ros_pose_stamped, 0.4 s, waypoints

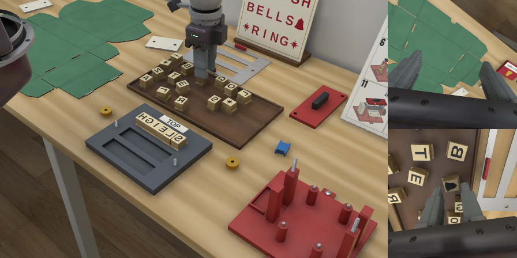R 523 -331 849, -1 0 -100, 98 -20 -1, 30. L 458 198 1052, 0 0 -100, 0 100 0, 94. Base. Camera -277 -563 1396, 71 23 -66, 30 -95 -1
right_pose: {position: {x: 0.5229, y: -0.3309, z: 0.8486}, orientation: {x: -0.773, y: -0.634, z: 0.002, w: 0.002}}
right_gripper: {position: 0.0299}
left_pose: {position: {x: 0.4584, y: 0.1984, z: 1.0521}, orientation: {x: 0.000, y: -1.000, z: -0.001, w: 0.001}}
left_gripper: {position: 0.0940}
base: {forward: 0.0000, left: 0.0000, turn_left: 0.000}

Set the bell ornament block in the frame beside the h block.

right_pose: {position: {x: 0.5226, y: -0.3306, z: 0.8293}, orientation: {x: -0.776, y: -0.631, z: 0.002, w: 0.002}}
left_pose: {position: {x: 0.4580, y: 0.1981, z: 1.0523}, orientation: {x: 0.000, y: -1.000, z: 0.000, w: 0.000}}
base: {forward: -0.0001, left: 0.0000, turn_left: 0.000}
